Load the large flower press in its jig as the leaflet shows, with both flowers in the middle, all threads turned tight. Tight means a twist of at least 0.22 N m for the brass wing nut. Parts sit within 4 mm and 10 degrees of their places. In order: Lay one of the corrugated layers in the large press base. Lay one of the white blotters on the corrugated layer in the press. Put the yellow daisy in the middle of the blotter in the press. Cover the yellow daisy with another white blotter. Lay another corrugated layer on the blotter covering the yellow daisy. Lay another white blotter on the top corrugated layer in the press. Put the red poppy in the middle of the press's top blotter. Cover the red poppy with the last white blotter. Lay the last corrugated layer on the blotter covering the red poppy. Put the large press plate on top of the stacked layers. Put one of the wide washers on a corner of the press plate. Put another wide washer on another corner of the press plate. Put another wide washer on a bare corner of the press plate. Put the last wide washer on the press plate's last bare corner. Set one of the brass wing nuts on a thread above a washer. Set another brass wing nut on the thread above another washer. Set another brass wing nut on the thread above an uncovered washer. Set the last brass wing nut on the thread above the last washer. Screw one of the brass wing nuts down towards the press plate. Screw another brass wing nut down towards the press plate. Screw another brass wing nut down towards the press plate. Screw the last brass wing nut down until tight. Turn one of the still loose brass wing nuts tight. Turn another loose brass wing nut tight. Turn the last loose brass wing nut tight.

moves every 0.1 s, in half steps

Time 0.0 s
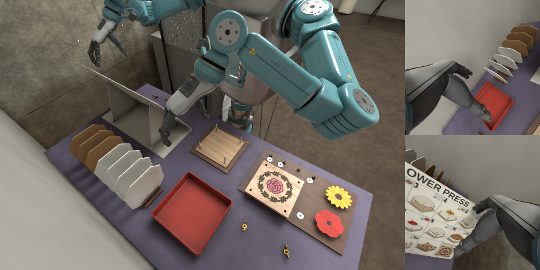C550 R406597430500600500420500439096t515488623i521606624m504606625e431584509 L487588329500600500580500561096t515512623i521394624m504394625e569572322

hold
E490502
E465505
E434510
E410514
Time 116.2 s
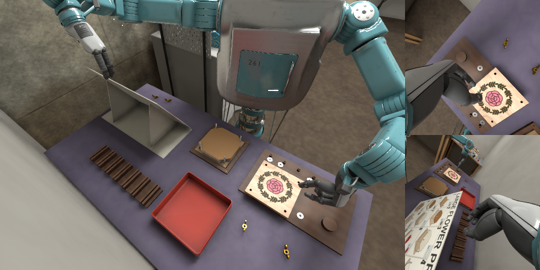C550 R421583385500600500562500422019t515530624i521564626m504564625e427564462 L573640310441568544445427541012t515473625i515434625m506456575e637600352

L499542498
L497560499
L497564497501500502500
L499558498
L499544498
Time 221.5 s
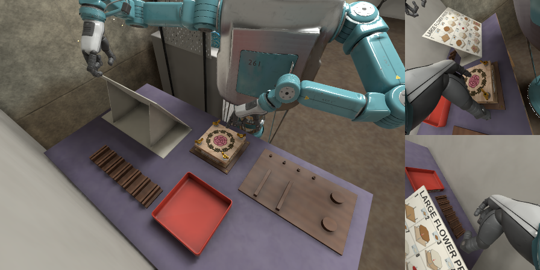C550 R421583385500600500480500402029t516517607i516577607m506544574e430571470 L533638373500600500599500489068t515510623i515397625m507456574e626592346

Lt500503500
Li500498499
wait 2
Rt500499502i499502504
Rt501494510i498508512
Rt501485516i499519516
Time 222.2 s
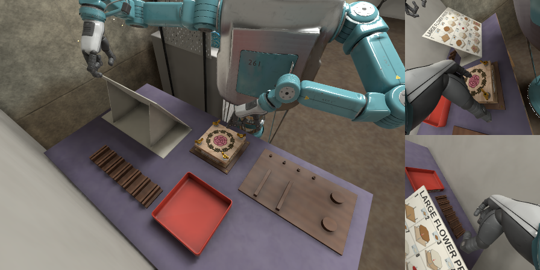C550 R421583385500600500480500402033t517515610i515581613m506544574e430571470 L533638373500600500599500489070t515512623i515399625m507456574e626592346

Rt499476513i500523511
Rt497478506i501514505
Rt499487501i501507500
Rt500495499
hold
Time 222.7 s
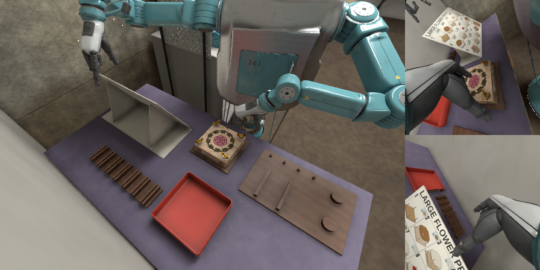C550 R421583385500600500480500402071t515488623i515604624m506544574e430571470 L533638373500600500599500489070t515512623i515399625m507456574e626592346

Ri500502499
hold
R502500499t499505502i500497501 Lt500493501i500501500
R517504501503494495500t499511502i500492501 Lt500488501i500507500
R538510500504484488500t500514501i500489500 Lt500485501i500510500
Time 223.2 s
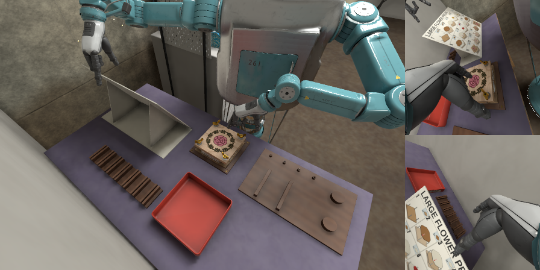C550 R423583385501600501482501402064t515492624i515599626m506544574e430571470 L533638373500600500599500489061t515506624i515402626m507456574e626592346

R555514501507476483500 Lt500487500i500508499
R568516501508470479500i500495499 Lt500487500i500509499
R572518502507468477500t500505498i500494499 Lt500487500i500511500
R573518504507470477500t500509500i500489500 L497500499t500487500i500512500
R573518504508470479500t500512500i500489500 L475502495504506499500t500490500i500512500
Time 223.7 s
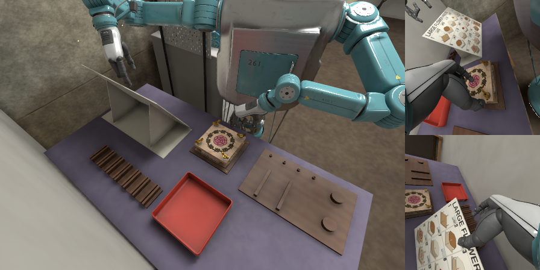C550 R439587386517598508506508400044t516506624i515586626m506544574e429570469 L533638373500600500599500489035t515487624i516418625m507456574e626592346

R574518501508468479500t500512500i500488500 L449506492508512498500
R571520500507468477500t500510500i500488500 L418508487514516498500t500503500i500501500
R571520500507470477500t500509500i500487500 L400510482518520496500t500499500i500502500
R576522500505470477500t500509500i500488500 L393512482518522496500t501492498i501510498m500500499
R578524500504468480500t500510500i500494500 L395512482516522497500t500499500i500501500m500500501
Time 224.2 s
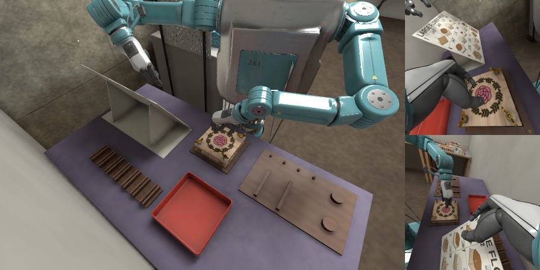C550 R462593387533592523538510408016t515523625i515565626m506544574e428568465 L512640369504599513596499473021t516479624i516429625m507456574e603592347

R582532498500466481500t500502500i500496499 L413510486512518498500t500496500i500504500m499500500
R583538496497466484500t501512496i502485495m500500498 L437508489510512499500t499502501i499496501m500500501
R586546493491466486500t500503500i500499500m500500501 L467504494504506499500
R585554489486466490500t500505499i500497499m500500501 L489502497500502500500
R580560488481468494500t501513496i502490496m500500498
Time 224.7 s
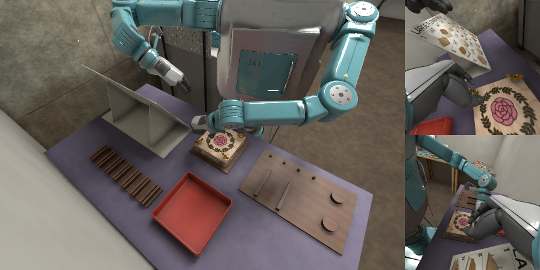C550 R484604385536588530566499425003t516532624i516557624m506544574e426565454 L497641368508598519593500463021t515478624i515428625m507456574e586592353

R575564486476472497500t499500501i499504501m500499500e496490451
R566566485471476501500t500503500i500499500m500500499e496490451
R560568484466478505500t499494502i498509503m500500502
R556568484464482506500
R554566484466482505500
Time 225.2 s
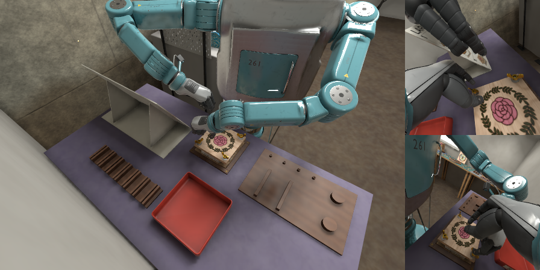C550 R502622381529595514582483445002t515534624i516559625m506544574e426564441 L497642367507598519593500463021t515479624i515428625m507456574e586592353

R554568484466482505500
R551570483466482505500i500501500
R542576486472486505500
R529582491480490504500
R515572495488496502500e510540472
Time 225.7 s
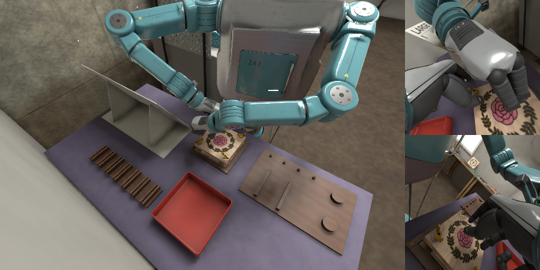C550 R514642376524597493589475463004t515533624i516561625m506544575e429570425 L497642368507598519593500463021t515479624i515428625m507456574e586592353

R504556499e506540492
R498542501e504530499
R498532501
R498524501
R500520500t500495502
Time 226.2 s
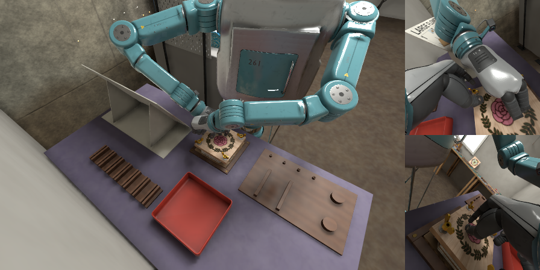C550 R515651376524597490589474464000t516539622i516561625m506544575e430576424 L497641368507598519593500463021t515479624i515428625m507456574e586592353

Rt499491503
Rt499488504
Rt499485505
Rt498483505
Rt498482505
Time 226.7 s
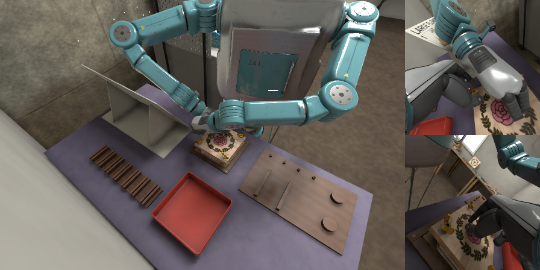C550 R515651376524596490589474464000t516541622i516561625m506544575e430576423 L497642368507598519593500463021t515479624i515428625m507456574e586592353

Rt498480505
Rt498479505
Rt498478504 L499512498
Rt498476504 L498524501
Rt498475504 L498528501
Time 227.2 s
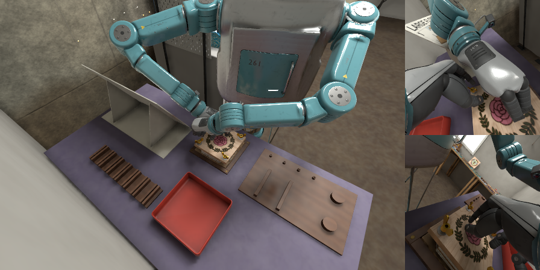C550 R515650376524596490589473464000t516539623i516561625m506544575e430576423 L497645368507598519593500463021t515479624i515428625m507456574e586594354

Rt497474504 L499524498
Rt497473503 L511516494
Rt497472503 L523506488
Rt497471503 L524502477
Rt497471503 L515500470
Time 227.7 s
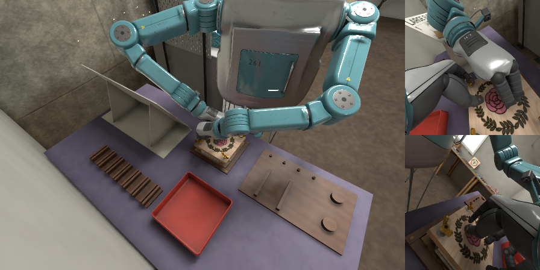C550 R516650376525596490589473464001t516537623i516561625m506544575e430576423 L502647365507598519593500463023t515479624i515425626m507456574e589596353

Rt497470503 L501502464
Rt497470503 L486502465i500504499e479480501
Rt497469503 L473500475e466472505
L462500487i499501500e458480514
Rt497469502 L460502507i499498501e458490518
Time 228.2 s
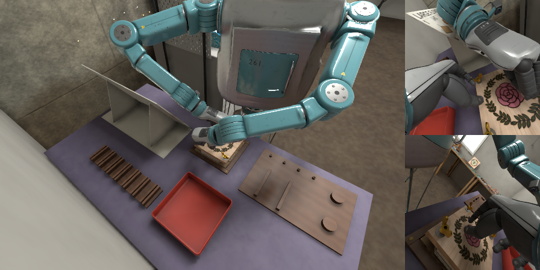C550 R516650376525596490589473464003t516535624i516561625m506544575e430576423 L497647360507598519593500463019t515479625i516433625m507456574e584592355

Rt496469502 L464502520i498496501
Rt496468502 L478502530i499494501
L491502537i499493501
Rt496468502 L509502535
L526502527i500496500
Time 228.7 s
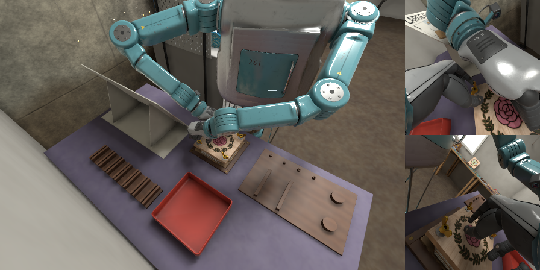C550 R516650375525596490589473464003t516534623i516561625m506544575e430576423 L495647367507598519593500463023t515479625i514425626m507456574e582592356

L535502510
L536502494
Rt496467502 L531502479i501504500
Rt495467502 L522502470i501506499
L507502462i501508499
